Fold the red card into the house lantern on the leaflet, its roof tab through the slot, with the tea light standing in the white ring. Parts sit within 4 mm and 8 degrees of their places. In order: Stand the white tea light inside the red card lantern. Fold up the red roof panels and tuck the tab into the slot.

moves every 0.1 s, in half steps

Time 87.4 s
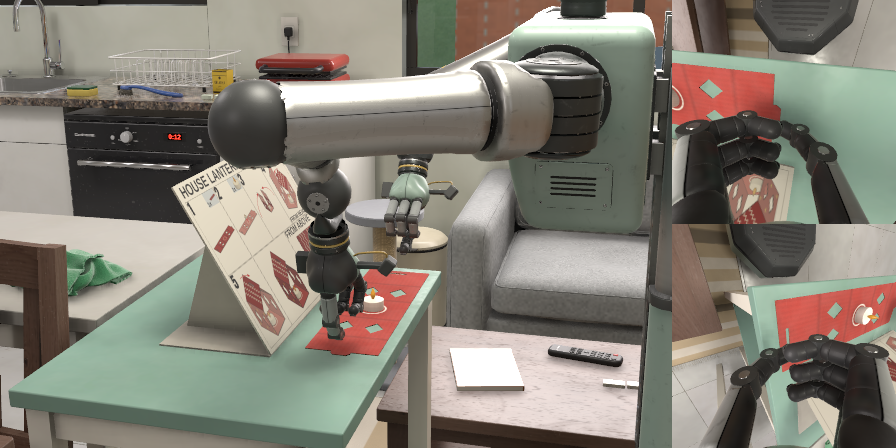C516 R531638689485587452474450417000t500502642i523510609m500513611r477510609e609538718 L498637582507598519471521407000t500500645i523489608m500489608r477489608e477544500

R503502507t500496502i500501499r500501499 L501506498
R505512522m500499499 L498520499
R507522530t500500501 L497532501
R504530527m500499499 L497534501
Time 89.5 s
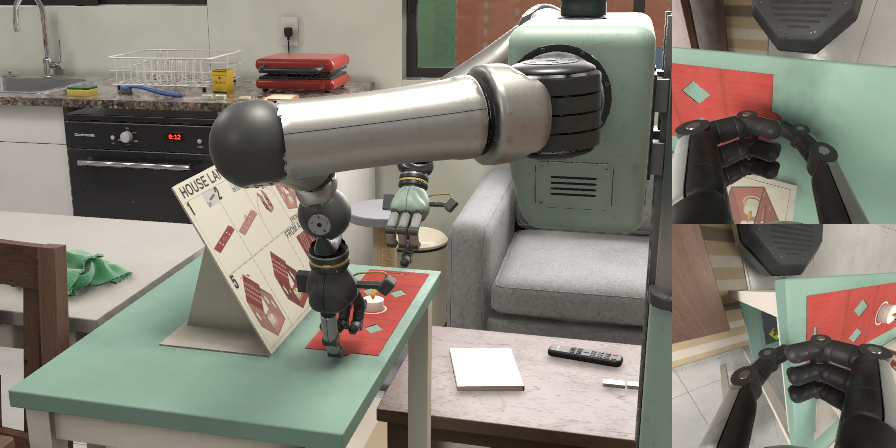C516 R532646696485587452474450417000t500500645i523511608m500511608r477511608e604537718 L498645585506598520471521407000t500500645i523489608m500489608r477489608e476550503

L506502513
L506502513
R501498498 L507502514
L507502514
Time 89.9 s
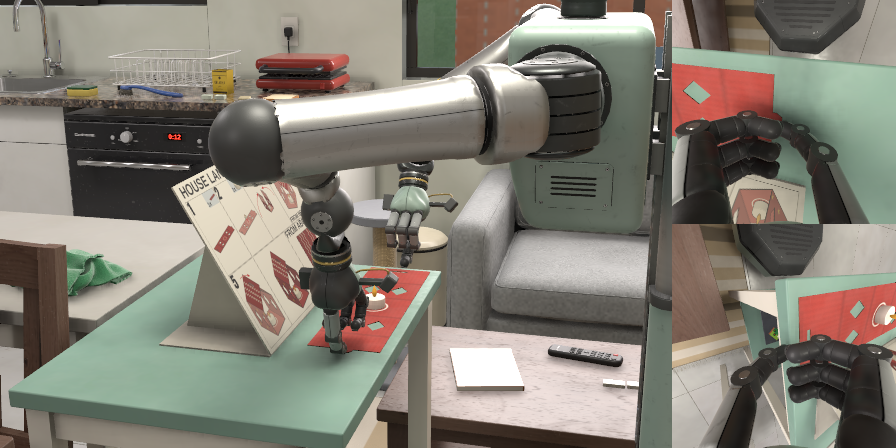C516 R532646696485587452474450417000t500500645i523511608m500511608r477511608e604537718 L499645588506598520471521407000t500500645i523489608m500489608r477489608e475550507

L506502516
L506502516
L507502514
L507502514
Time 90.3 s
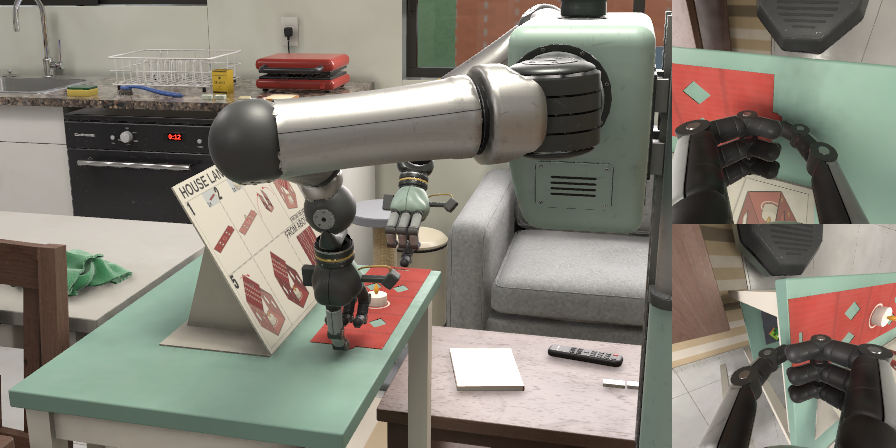C516 R532646696485587452474450417000t500500645i523511608m500511608r477511608e604537718 L499645591506598519471520407000t500500645i523489608m500489608r477489608e475550510

R501492498 L505502510
R501488498 L504502505
R501486498 L504502505
R501486498 L504500505
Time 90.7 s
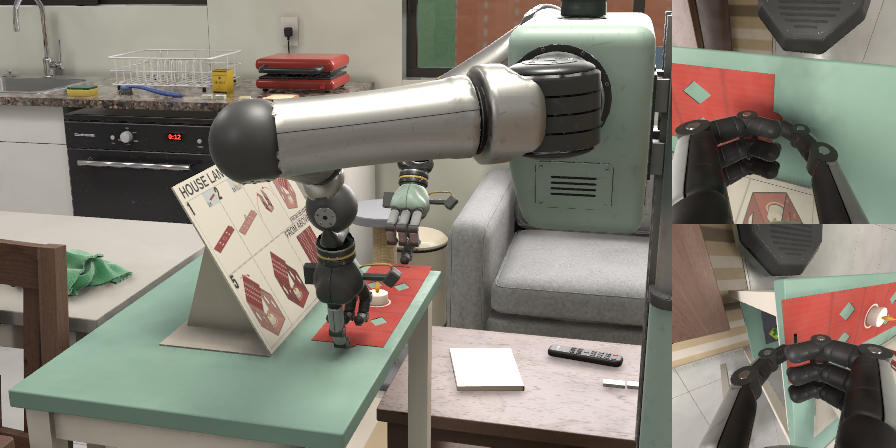C516 R532644696485587452474450417000t500499645i523511608m500511608r477511608e605537718 L500645593506598519471520407000t500501645i523489608m500489608r477489608e475551512

hold
Rt500501499
R500498496 Lt500500501
hold
hold
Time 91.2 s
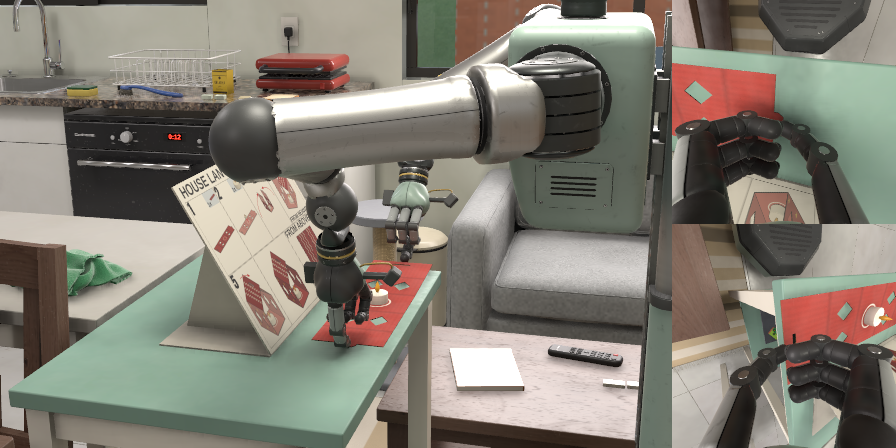C516 R532644696485587452474450417000t500499645i523511608m500511608r477511608e605537718 L500645593506598519471520407000t500501646i523489608m500489608r477489608e475551513

Rt500502499
L503504502t500499500
R500498496
hold
Rt500503499
Lt500499499
hold
Lt500498499
hold
Rt500504499 L503500502
L505498503
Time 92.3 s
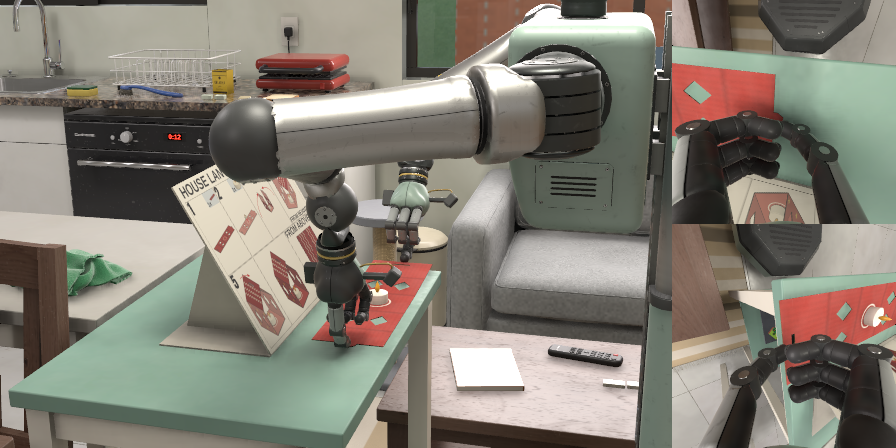C516 R532644696485587453474450417000t500499646i523511608m500511608r477511608e605537718 L500645594506598519471520407000t500501645i523489608m500489608r477489608e475551513

Rt500504498 L505494503
L505490503t500497499
R502496494 L503484502t500496498
R500488493 L503482502t500495498e500486504
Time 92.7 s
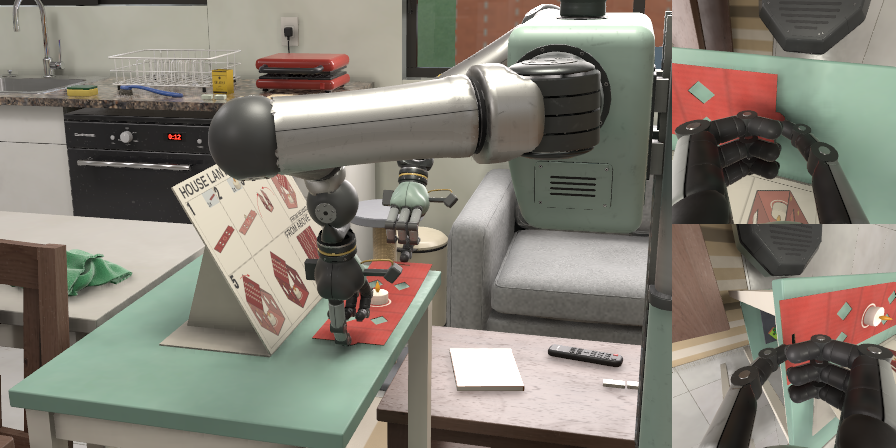C516 R532644696485587453474450417000t500500645i523511608m500511608r477511608e605537718 L500644594507598519471520407000t500503647i523489608m500489608r477489608e475550513

R500482493e504500500 L502480504t500494497e498482506
R499480490 L503480507
R500480488t500505497 L504480505t500493496
R499478490 L505478508t500492496
